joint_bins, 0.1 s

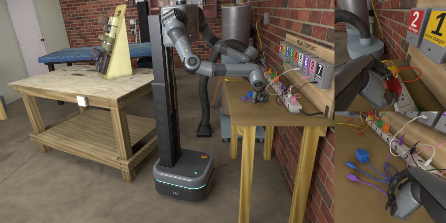R joints 25 25 -24 72 68 -68 -34, 553 -149 883, -30 16 -94, 60 80 -6, 0, tips 18 45 108, 25 57 109, 6 45 64, -14 43 56. L joints 11 45 -39 92 -9 -86 159, 569 414 970, 61 16 -78, 24 -97 -1, 25, tips 17 -25 124, 25 -67 125, 6 -67 124, -14 -43 56. Torso joints 837. Base. Camera 655 -1567 1438, -40 83 -39, 91 41 -8

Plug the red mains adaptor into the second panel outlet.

128 128 128 128 128 128 128 1 128 128 128 128 128 128 128 128 128 128 128 128 130 127 128 124 128 130 128 28 128 128 128 128 128 128 128 128 128 128 128 128 128 128 128 128
